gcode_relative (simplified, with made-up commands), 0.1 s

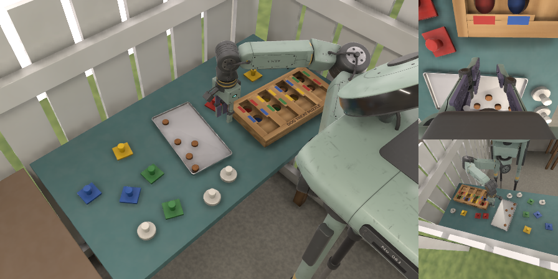R 627 6 72, 0 -1 -100, -100 2 0, 32. Base. Camera -24 569 996, 50 -38 -78, -61 -80 0

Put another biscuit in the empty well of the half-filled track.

G91 G1 X-0.3 Y22.9 Z-3.8
